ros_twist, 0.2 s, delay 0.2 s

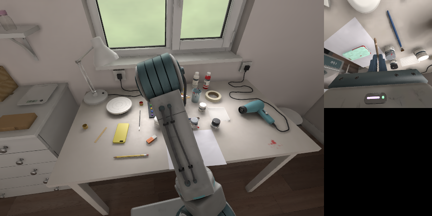R 523 -78 851, -24 -40 -89, 86 -51 -1, 5. Base. Head -11 42. Camera 5 134 1421, 72 -14 -67, -20 -98 0

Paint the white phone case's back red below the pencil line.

twist: {linear: {x: 0.153, y: 0.135, z: 0.042}, angular: {x: 0.88, y: -0.47, z: 0.19}}
gripper: {position: 0.000}
cmd_vel: {linear: {x: 0.000, y: 0.000}, angular: {z: 0.00}}
head: {pan: 0.00, tilt: 0.00}
